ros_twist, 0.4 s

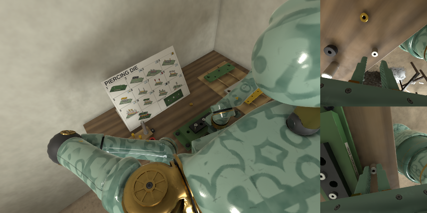R 281 -73 32, 0 0 -100, -96 -27 0, 15. L 179 218 49, -15 15 -98, -71 -70 0, 30. Base. Camera -12 215 779, 60 -12 -79, -33 -94 -12

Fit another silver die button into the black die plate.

right_twist: {linear: {x: 0.152, y: -0.036, z: 0.112}, angular: {x: 0.00, y: 0.00, z: 0.00}}
right_gripper: {position: 0.000}
left_twist: {linear: {x: 0.000, y: 0.000, z: 0.000}, angular: {x: 0.00, y: 0.00, z: 0.00}}
left_gripper: {position: 0.030}
cmd_vel: {linear: {x: 0.000, y: 0.000}, angular: {z: 0.000}}
